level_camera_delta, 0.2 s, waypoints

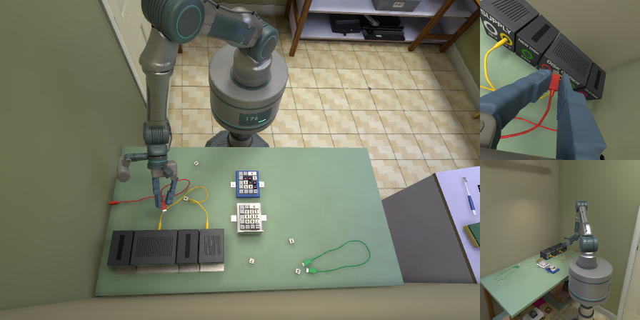R -220 884 241, 2 64 -77, -92 -28 -26, 15. Base. Camera 1039, 6 90 43, 100 -6 0

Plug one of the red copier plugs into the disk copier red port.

R510551494499516495485 B500500500
